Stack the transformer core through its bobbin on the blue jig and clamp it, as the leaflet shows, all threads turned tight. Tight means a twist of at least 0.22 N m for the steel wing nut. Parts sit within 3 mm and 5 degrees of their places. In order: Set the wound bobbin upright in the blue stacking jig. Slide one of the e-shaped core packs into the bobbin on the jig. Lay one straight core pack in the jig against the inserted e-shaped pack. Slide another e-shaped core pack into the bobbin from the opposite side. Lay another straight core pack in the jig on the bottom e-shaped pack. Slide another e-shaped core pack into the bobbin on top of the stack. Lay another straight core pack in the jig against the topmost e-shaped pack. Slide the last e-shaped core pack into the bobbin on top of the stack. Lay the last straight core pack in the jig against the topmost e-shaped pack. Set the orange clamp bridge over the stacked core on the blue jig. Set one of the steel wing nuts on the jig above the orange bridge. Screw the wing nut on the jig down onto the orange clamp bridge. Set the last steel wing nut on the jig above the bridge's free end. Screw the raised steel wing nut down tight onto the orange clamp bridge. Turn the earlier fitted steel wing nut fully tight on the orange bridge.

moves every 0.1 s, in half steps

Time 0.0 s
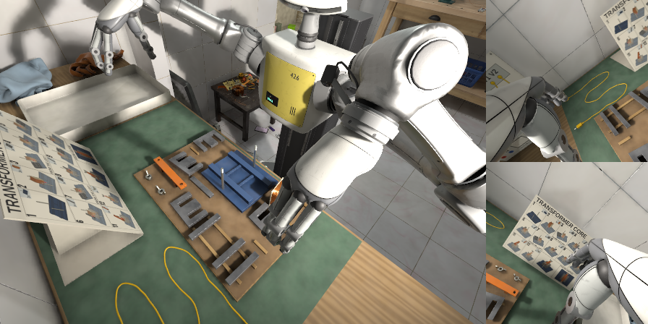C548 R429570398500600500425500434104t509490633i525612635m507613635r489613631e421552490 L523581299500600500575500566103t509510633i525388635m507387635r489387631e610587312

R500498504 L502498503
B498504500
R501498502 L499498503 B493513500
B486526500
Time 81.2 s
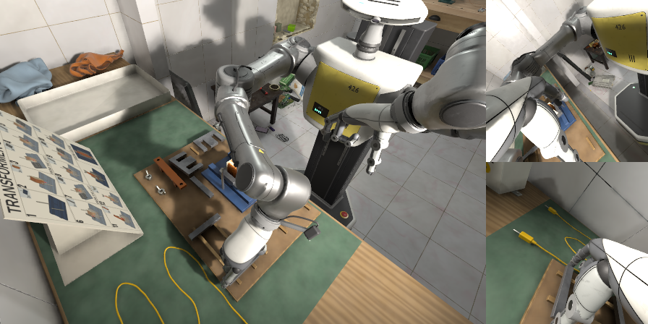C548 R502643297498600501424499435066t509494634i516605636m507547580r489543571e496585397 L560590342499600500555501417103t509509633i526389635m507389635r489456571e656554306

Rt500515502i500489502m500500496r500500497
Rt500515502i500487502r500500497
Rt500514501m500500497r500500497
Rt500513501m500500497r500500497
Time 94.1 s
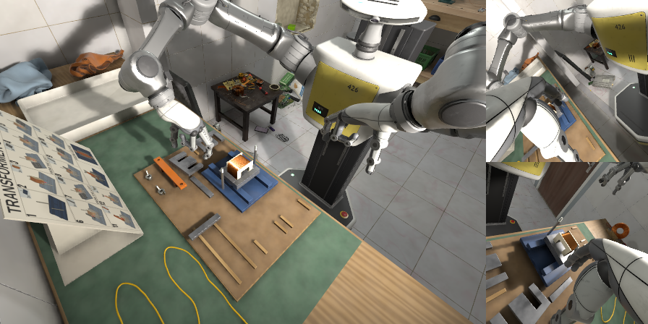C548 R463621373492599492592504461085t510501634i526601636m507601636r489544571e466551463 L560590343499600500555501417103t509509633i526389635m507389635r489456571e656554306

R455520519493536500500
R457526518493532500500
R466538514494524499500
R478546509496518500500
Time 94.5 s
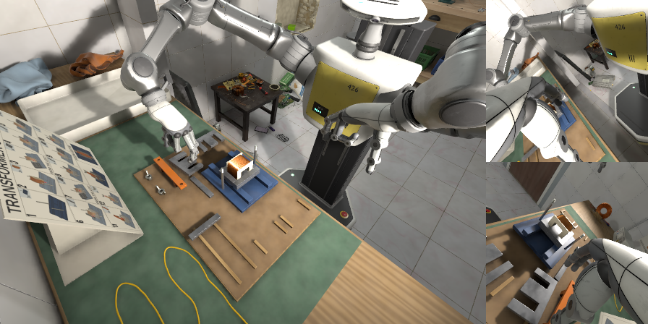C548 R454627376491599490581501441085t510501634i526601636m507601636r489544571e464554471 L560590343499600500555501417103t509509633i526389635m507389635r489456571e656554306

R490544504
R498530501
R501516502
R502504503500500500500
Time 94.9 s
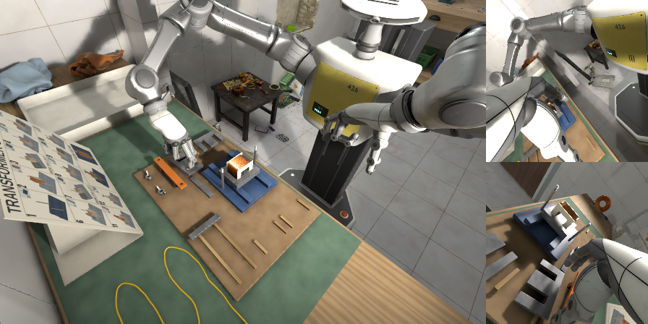C548 R453634376490599489578501438085t510501634i526601636m507601636r489544571e462558472 L560590343499600500555501417103t509509633i526389635m507389635r489456571e656554306

hold
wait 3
R502498499
hold
hold
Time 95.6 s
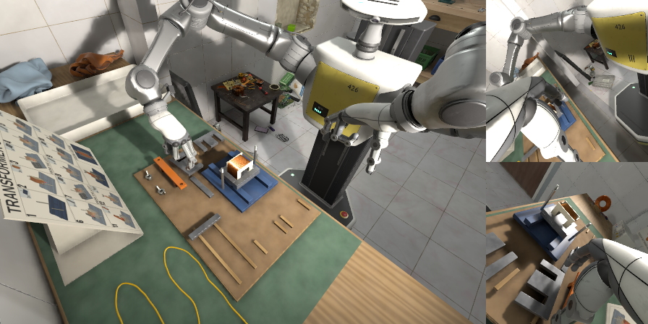C548 R453634376490599489578501438085t510501634i526601636m507601636r489544571e462558472 L560590343499600500555501417103t509509633i526389635m507389635r489456571e656554306

hold
R506502506t499496500i500504500m500505500
R508506509t499492500i500508500m500508500
R510510512
R511512514
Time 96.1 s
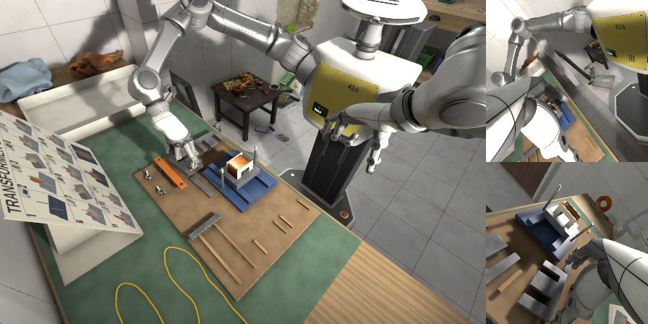C548 R454636377490599489578501438099t509493634i526609636m507608636r489544571e462558473 L560590343499600500555501417103t509509633i526389635m507389635r489456571e656554306

R511514514
R511514514499500498500
R510516512
R508516509
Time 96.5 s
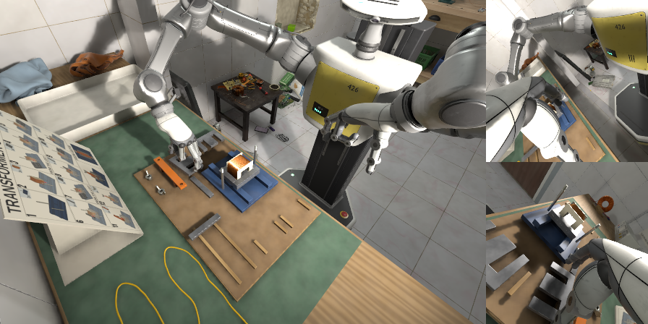C548 R456639380491599489578500438100t509493634i526609636m507609636r489544571e462559475 L560590343499600500555501417103t509509633i526389635m507389635r489456571e656554306

R506518506
R501520502
R495516496
R492506491
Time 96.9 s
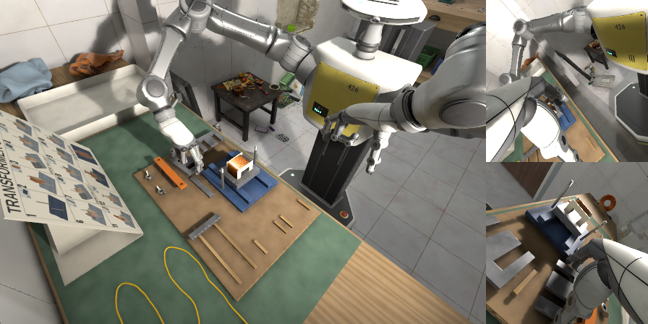C548 R456643380491599489578500438100t509493634i526609636m507609636r489544571e461561475 L560590343499600500555501417103t509509633i526389635m507389635r489456571e656554306

R493500488e501500478
R494498490
R496498493
hold
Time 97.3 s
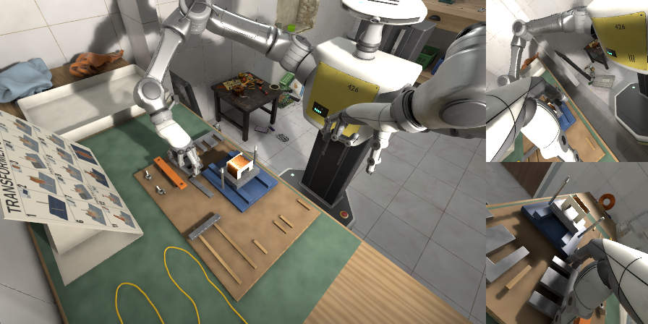C548 R454643378491599489578500438101t509492634i526609636m507609636r489544571e461561472 L560590343499600500555501417103t509509633i526389635m507389635r489456571e656554306

hold
R501498502t500501500
Ri500499500m500499500
R501500502t501505500i500495500m500496500
hold
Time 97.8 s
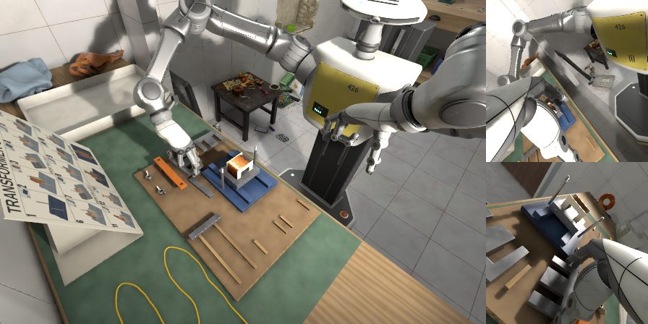C548 R454643378491599489578500438098t509493634i525607636m507608635r489544571e461561472 L560590343499600500555501417103t509509633i526389635m507389635r489456571e656554306

R501500502t500503500i500496500m500495500
Rt500499500i500499500m500495500
Ri500501500m499495500
Rt500511502i500496501m499497500
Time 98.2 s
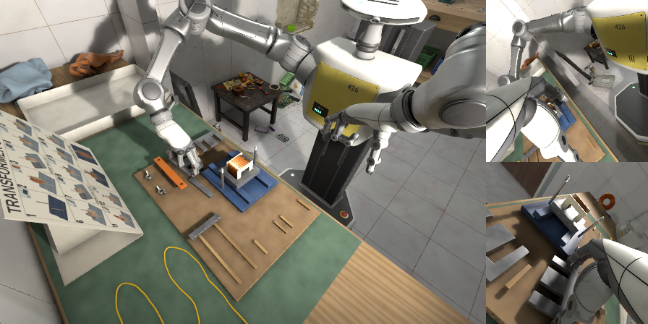C548 R454643378491599489578500438095t509493633i525605636m507604635r489544571e461561472 L560590343499600500555501417103t509509633i526389635m507389635r489456571e656554306

Rt501531502i499487502m499489500r500500497
Rt503548497i499478501m500480498
Rt503551495i499476500m500477497r500500497
Rt503550495r500500497
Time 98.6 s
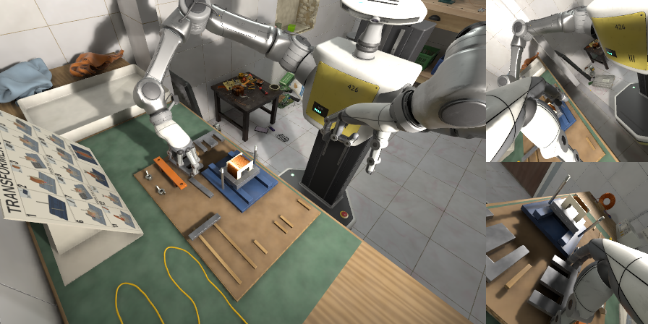C548 R454643378491599489578501438089t510498634i526603636m507604635r489544568e461561472 L560590343499600500555501417103t509509633i526389635m507389635r489456571e656554306

Rt503549495m499476498r500500497
Rt503549495r500500497
Rt503550495r500501497
R503490501t503550495r500501497
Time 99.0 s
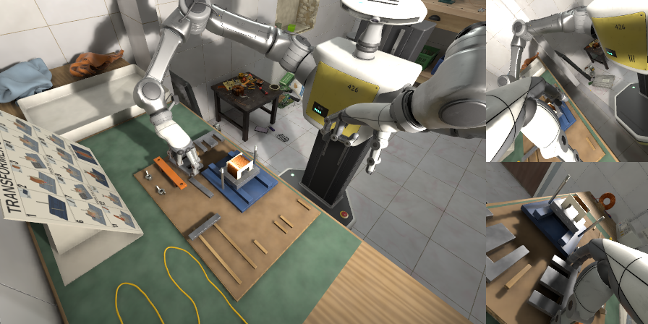C548 R454643378491599489578501438089t510498634i526603636m508603635r489544564e461561472 L560590343499600500555501417103t509509633i526389635m507389635r489456571e656554306

R503478501t503550495r500501497
R503462501t503549495i498476501r500501497
R503446501t503549495
R507430500500496500500t502549495r500501499
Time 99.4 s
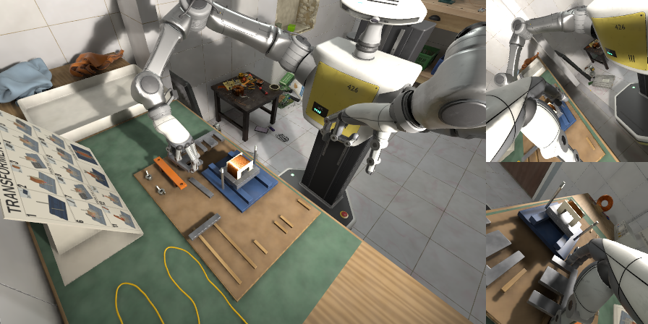C548 R454637378491599489578500438089t510498634i526603636m508604635r489546561e462558473 L560590343499600500555501417103t509509633i526389635m507389635r489456571e656554306

R516422495503490501500t502549496
R532426487506480501500t502549496
R547438480506470501500t502549496
R553458476507464503500t502549495
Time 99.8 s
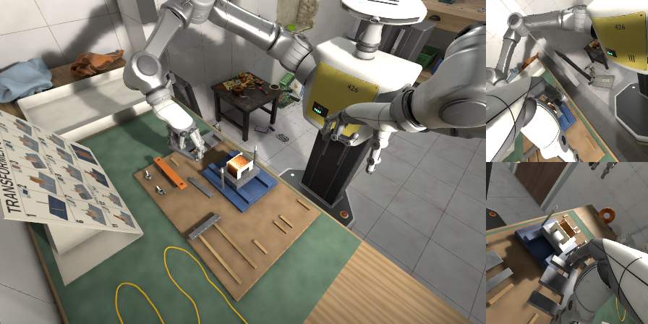C548 R460623375492599490586502449089t510498634i526603636m508604635r489546560e465552469 L560590343499600500555500417103t509509633i526389635m507389635r489456571e656554306

R555474475508462502500t502549495
R558480475508462502500t502549495
R558480475507464500500t502549496
R558480475507464500500t502549496e519492433
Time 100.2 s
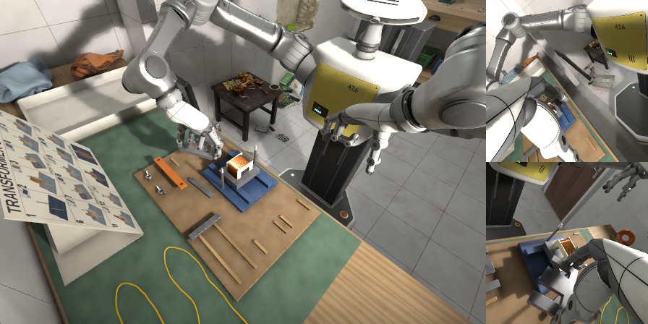C548 R472618370492599493596506474089t510498634i526603636m508604635r489546560e468550458 L560590342500600500555500417103t509509633i526389635m507389635r489456571e656554306

R556480476507462500500t502549496e523492431
R556480476507462500500t502549495e523496431
R556482476507462500500t502549495e524500433
R556482476506464498500t502549496e526502432
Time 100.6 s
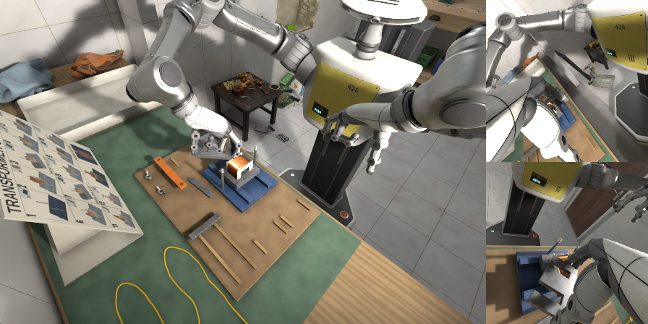C548 R483615364494600496600506502089t510498634i526603636m508604635r489546560e473548444 L560590342499600500555501417103t509509633i526389635m507389635r489456571e656553306

R556480476506464498500t502548496e530502431
R557480478506462498500t502548496e533502432
R557482478506462498500t502548496
R556482476506464498500t502548496
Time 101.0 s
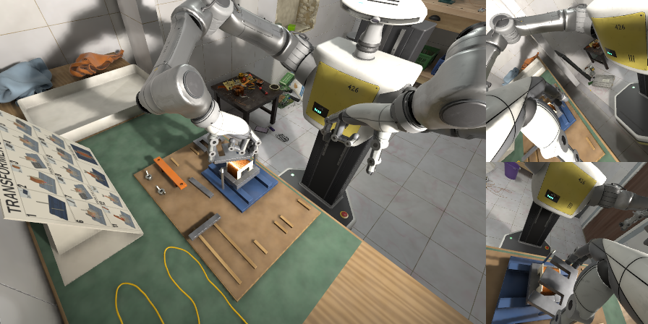C548 R495612359496600499595504530089t510498634i526603636m508604635r489546560e479547432 L560590342499600500555501417103t509509633i526389635m507389635r489456571e656554306

R554482477506464498500t502548496
R554482477506462498500t502548496
R555484479506462498500t502548496
R554504480506464498500t502548496
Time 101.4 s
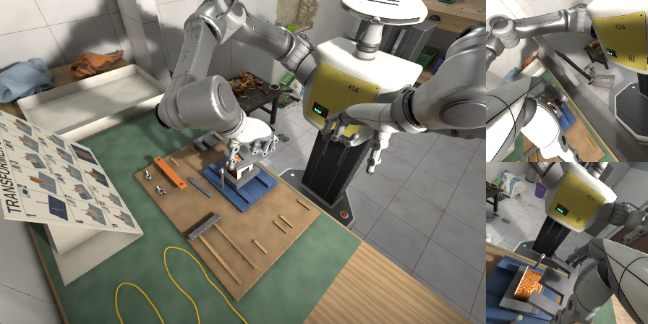C548 R507609354497600503584501555089t510498634i526603636m508604635r489546560e488549419 L560590342499600500555501417103t509509633i526389635m507389635r489456571e656554306

R548530482503466498500t502548496
R530556491503476498500t502548496i497475501
R512570500502488499500t502548496e504534476
R500570507t502548496
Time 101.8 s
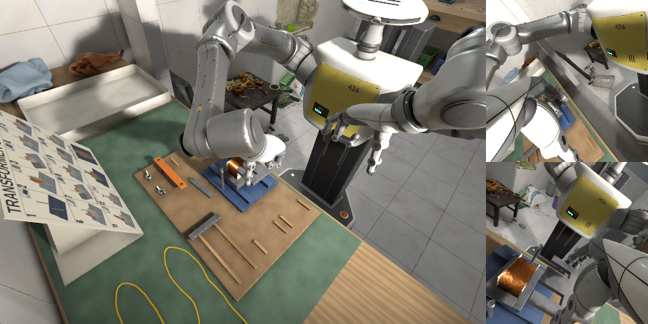C548 R513619351497600505573498569089t510498634i525603636m507604635r489546560e492555411 L561590342499600500555501417103t509509633i526389635m507389635r489456571e656553306

R498556508t502548496
R500540507t502548496
R499528506t502548496
R500514504t502548496
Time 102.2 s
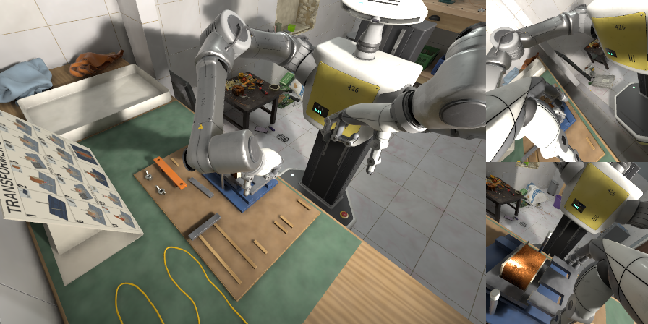C548 R513630351497600505572499569089t510498634i525603636m507604635r489546560e490559410 L560590342499600500555501417103t509509633i526389635m507389635r489456571e656553306

R500502504t502548496
Rt501548496
Rt501548495
Rt501548495m500476498
Rt501548495
Rt501548496
R499496506t501548496
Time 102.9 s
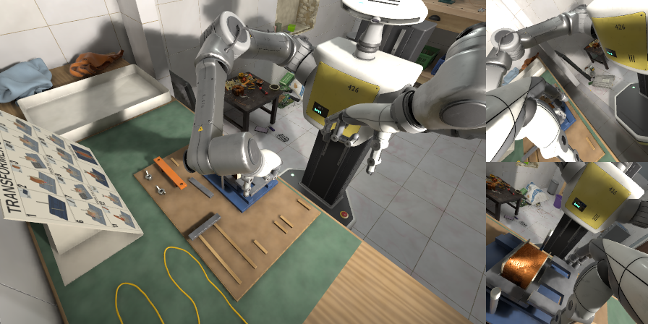C548 R513630352497600505573499569089t510498634i525603636m508604635r489546560e489559410 L560590342499600500555501417103t509509633i526389635m507389635r489456571e656553306

Rt501548495
Rt501548495
Rt501548495
Rt501548495
Rt501548495
R499500506498500501500t501548495i499475500
R497504507497502499500t501548495
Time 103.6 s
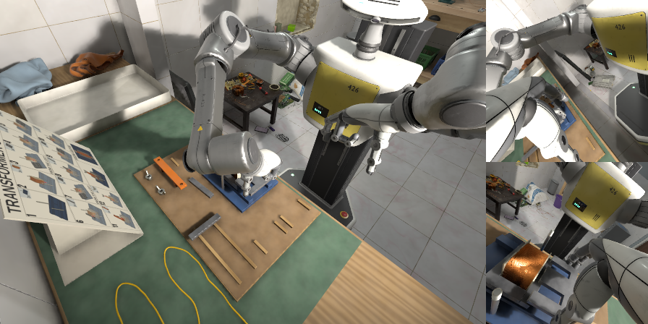C548 R513631352497600504573499569089t510498634i526603636m508604635r489546560e489559410 L560590342499600500555501417103t509509633i526389635m507389635r489456571e656553306

R494504509497502499500t500548495
R492502510t501548496
R490498514t501548496
R489496516t501548495i497476501
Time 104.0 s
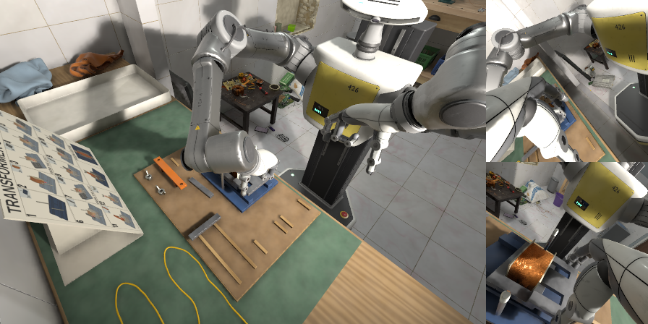C548 R511632353498600503573500568089t510498634i526603636m508604635r489546560e487559412 L560590342499600500555501417103t509509633i526389635m507389635r489456571e656553306

R486496519t501548495
R482496521t501548496
R483496522t501548496
R485496521t501548496
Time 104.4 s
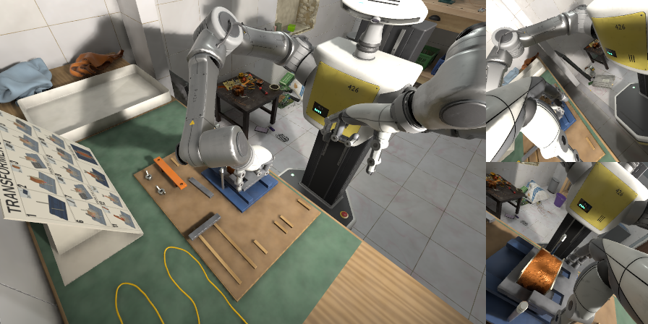C548 R508632357498600503573500568089t510498634i526603636m508604635r489546560e484558416 L560590342499600500555501417103t509509633i526389635m507389635r489456571e656553306

R484496520t501548496
R486496519t501548496
R487496517t500548496
R490496514t500548496
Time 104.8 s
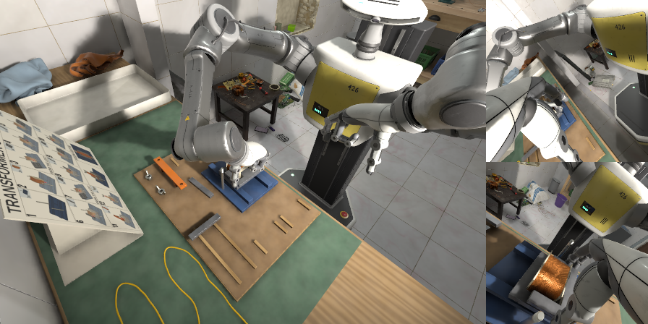C548 R505632360498600503573500568089t510498634i526603636m508604635r489546560e482558419 L560590342499600500555501417103t509509633i526389635m507389635r489456571e656554306

R491498513t500548495
R495500510t500548495
R495500508t500548495
Rt500548496
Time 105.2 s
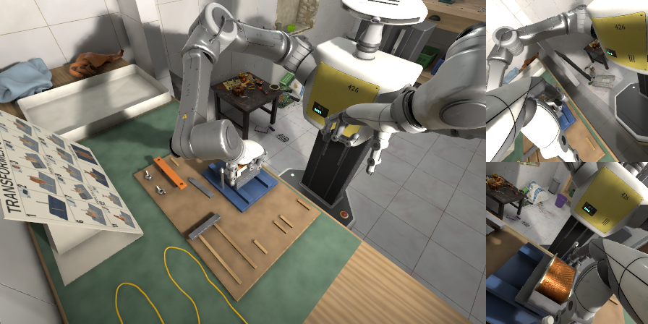C548 R503632362498600503573500568089t510498634i526603636m508604635r489546560e481558420 L560590342499600500555501417103t509509633i526389635m507389635r489456571e656554306

Rt500548496
R500498504t500547495
Rt500548495
Rt500548495
R500500504t499524501i499488501m500488500
R500498504t500499500i500499500m500499500
Ri500501500m500501500e505498497
hold
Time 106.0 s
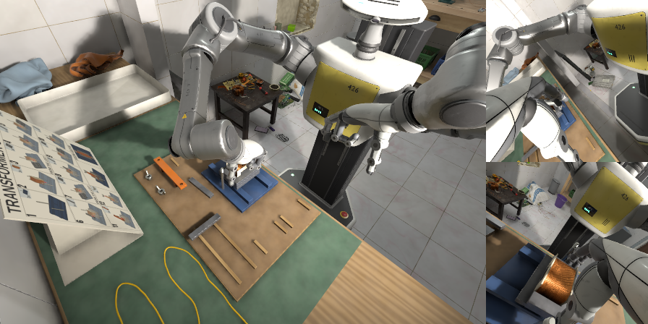C548 R503632362498600503573499568094t509495633i526605636m508605635r489546560e481558420 L561590342499600500555501417103t509509633i526389635m507389635r489456571e656554306

R501496502498500501500t500501500i500501500m500501500
Ri500501500m500501500
R499498503t500498500i500504500m500505500
Rt499496500i500505500m500506500r500498505
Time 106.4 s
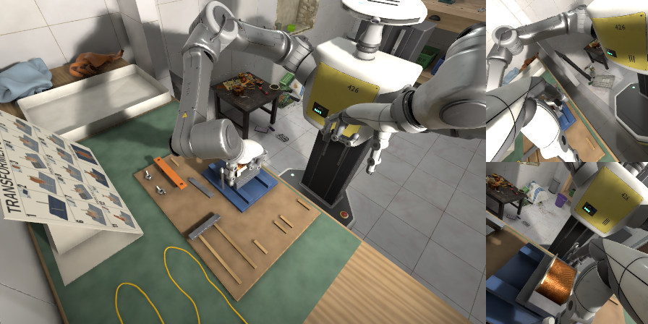C548 R503632362497600503573500568099t509493633i526608636m508608635r489546561e481557420 L560590342499600500555501417103t509509633i526389635m507389635r489456571e656554306

Rm499504500r500499506
Rt500499500r500499506
Rr500499506 Li499500500m500501500
Li497499500m499516499
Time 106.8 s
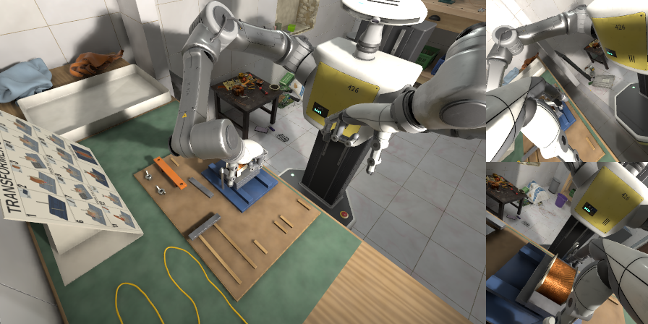C548 R503632362497600503573500568103t509491633i526611635m507611635r489544569e481557420 L560590342499600500555501417103t509509633i525389635m507390635r489456571e656554306

Rr500499503 Lt500501500i494499500m498543485
Li493499499m499557461
Rr500500501 Lt500501500i494499499m501543450
Lm502519463
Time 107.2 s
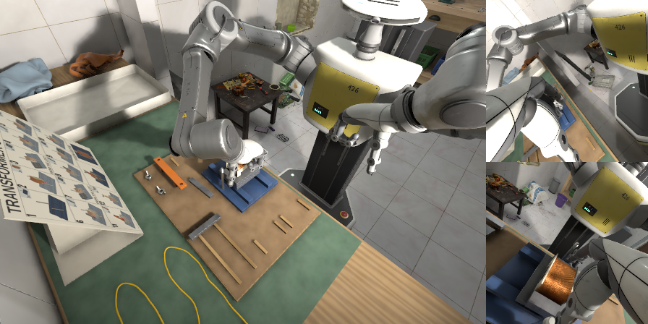C548 R503632362497600503573500568103t509491633i526611635m507611635r489543571e481557420 L561590342499600500555501417073t509510633i517388634m506451590r489456571e656554306

hold
Lm500501495
hold
Lm500500499
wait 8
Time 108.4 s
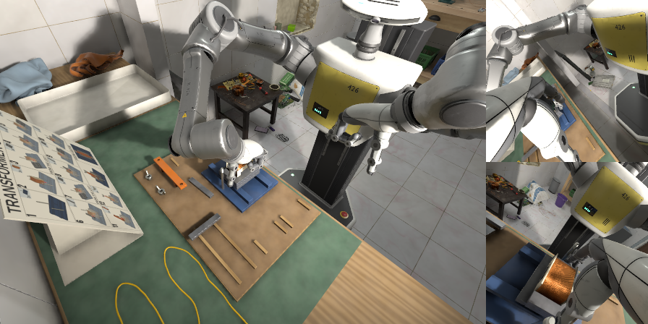C548 R503632362497600503573500568103t509491633i526611635m507611635r489544571e481557420 L560590342499600500555501417073t509510633i517388634m507453580r489456571e656554306

R506484498
R510466494 L498500504
R510444494 L487506506500498500500
R503428501 L470514509500496500500
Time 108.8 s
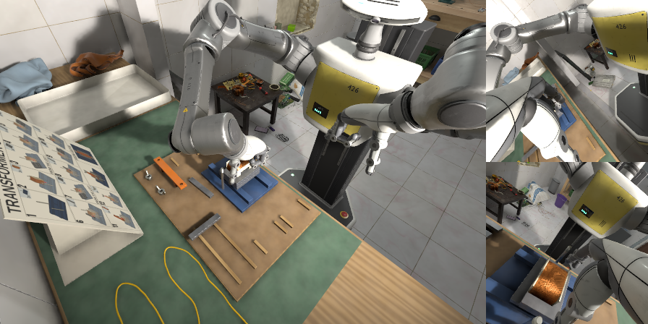C548 R504626361497600503573500568103t509491633i526611635m507611635r489544571e483554420 L559591343499600500556501417073t509510633i517388634m507453580r489456571e655554306

R483422522499492498500 L451522512500494500500
R461428546499484498500 L436528515498494501500
R441448568499478498500e483468551 L421534517498492501500
R430470580500476500500e477476557 L410540519500490500500
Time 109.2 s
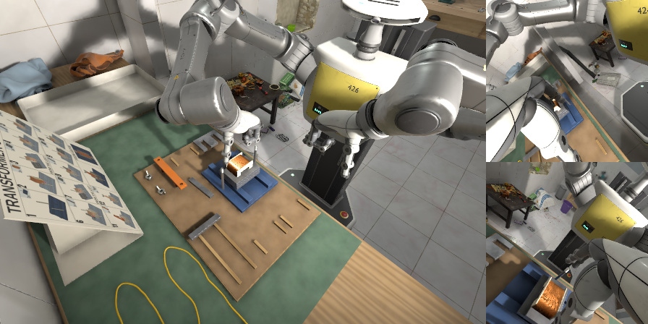C548 R497612368498600501566500575103t509491633i526611635m507611635r489544571e481547429 L547597345500600500560500420073t509510633i517388634m507453580r489456571e643553303

R427484586502474499500e471486563 L403544519501490502500
R425488588502472499500e472492565 L401546520499490503500
R423488589502472499500e473494566 L403544519498490504500e407502499
R425488588500472500500e476496567 L403544519499490503500e405504503
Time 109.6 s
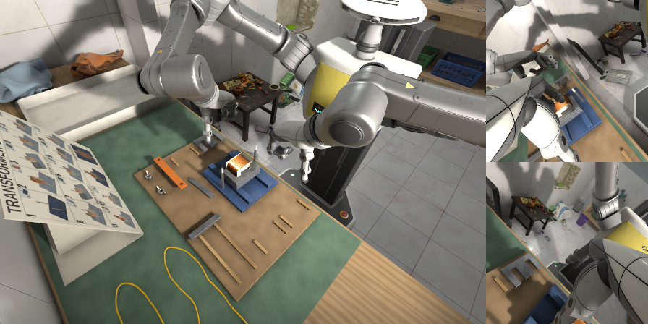C548 R482609386499600500550500586103t509491633i526611635m507611635r489544571e476544444 L526607348501600500565500424073t509510633i517388634m507453580r489456571e624554302

R427490586500472500500e478496566 L401544520499488503500
R431490582502474499500e490488559 L401546520499488503500
R439492572503478501500e501480547 L403546519499490506500
R452492559501482502500e501486539 L402546517499490506500
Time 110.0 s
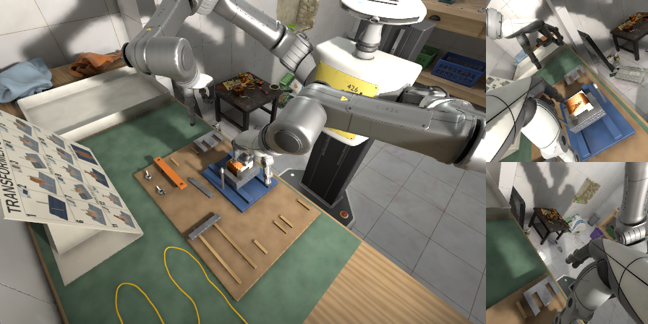C548 R467607402500600500534500594103t509491633i526611635m507611635r489544571e473541458 L505617352501600501571500429073t509510633i517388634m507453580r489456571e604555304

R466494543501486502500e498496530 L404544516499490503500
R476496529501490502500 L402544517499488503500
R487498517 L405544515499488503500
L413544515500490504500
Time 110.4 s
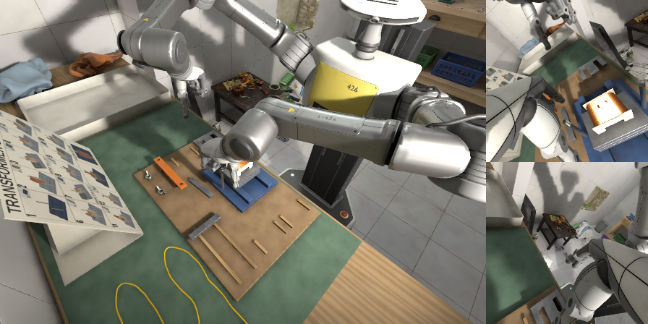C548 R461606409500600500527501596103t509491633i526611635m507611635r489544571e473540464 L485626355501600501576500435073t509510633i517388634m507453580r489456571e584560310

L426540514500492504500
L443536510499494503500e444524528
L464530506498496504500e461518520
L482524505e478516509
